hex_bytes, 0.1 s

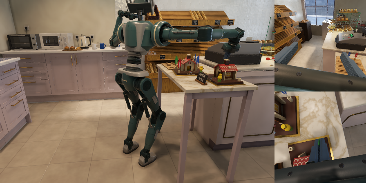R 678 215 1350, -5 88 46, 99 -1 12, 1. L 32 -128 1986, 94 12 33, 30 24 -92, 110. Base. Camera 1226, 0 34 94, 100 1 0

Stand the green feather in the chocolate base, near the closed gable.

7EB80483D8087EE805FF2800800800800800800000800800800
